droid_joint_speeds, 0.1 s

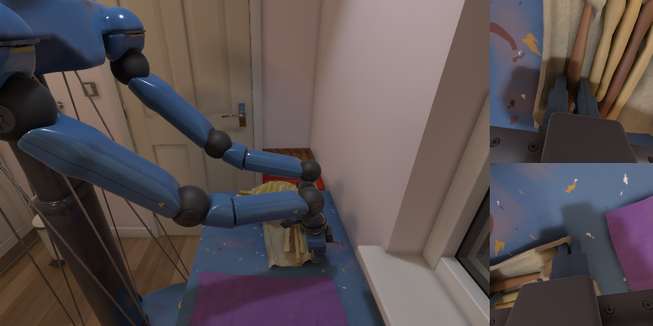R joints -17 37 49 -3 -75 28, 665 -48 852, 21 0 -98, -17 -99 -4, 2. L joints -9 40 42 7 -81 -81, 646 94 841, 0 -13 -99, -100 0 0, 13. Torso joints 731. Base. Camera 494 -612 1504, -7 87 -48, 100 6 -5

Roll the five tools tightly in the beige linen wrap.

[0.00, 0.00, 0.00, 0.00, 0.00, 0.00, 0.97, 0.05, -0.08, 0.27, 0.00, -0.20, -0.03, 0.88, 0.000, 0.000, 0.000, 0.00]
